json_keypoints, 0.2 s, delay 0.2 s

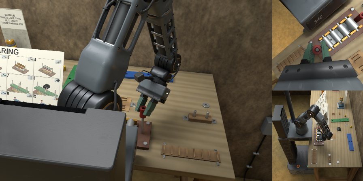R 264 -113 976, -57 34 -74, 51 86 0, 23. Base. Camera -351 -148 1522, 80 8 -60, 13 -99 3
{"arm": {"points": [332.5, -153.9, 1065.0, 252.5, -131.5, 975.7, 274.6, -94.2, 975.9]}, "base": [0.0, 0.0, 0.000]}

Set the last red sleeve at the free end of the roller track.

{"arm": {"points": [332.3, -153.8, 1017.1, 254.6, -127.4, 927.9, 272.0, -98.0, 928.0]}}
